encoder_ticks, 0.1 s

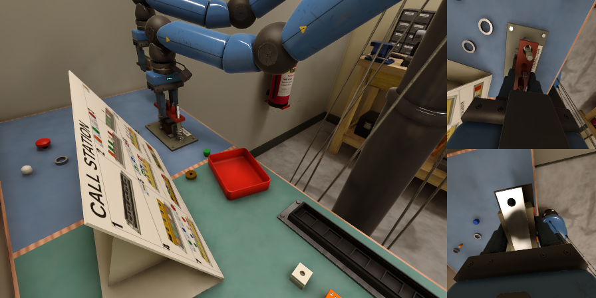R joints 7 45 56 0 -101 -140, 678 -294 156, 0 0 -100, -74 -67 0, 58. L joints -31 39 56 0 -95 -17, 577 -81 92, 0 0 -100, -74 -67 0, 30. Torso joints 800. Base. Camera 404 579 440, -1 -80 -60, -100 -2 5
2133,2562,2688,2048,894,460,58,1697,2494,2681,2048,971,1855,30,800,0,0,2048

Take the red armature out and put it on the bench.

2133,2561,2692,2048,891,460,48,1697,2496,2735,2048,913,1856,0,800,0,0,2048
